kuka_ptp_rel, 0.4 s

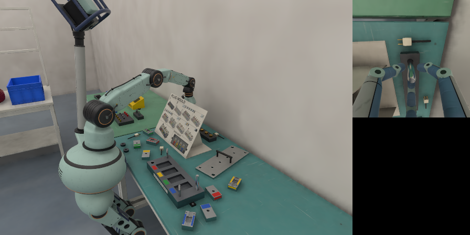R joints -19 60 45 -4 65 51, 646 226 90, 6 0 -100, 86 -51 5, 30, tips 0 -23 147, 20 12 147, -20 12 147. Torso joints 280. Base. Camera -212 -1153 765, 44 81 -39, 88 -48 -2

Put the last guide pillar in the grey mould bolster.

PTP_REL {A1 0.00, A2 0.19, A3 -0.51, A4 0.06, A5 0.64, A6 -0.23}
GRIP(19.4)
SET_thumb({thumb_x 0.0, thumb_y 6.0, thumb_z 0.0})
SET_index({index_x -3.6, index_y -2.4, index_z 0.0})
SET_middle({middle_x 4.0, middle_y -3.1, middle_z 0.0})
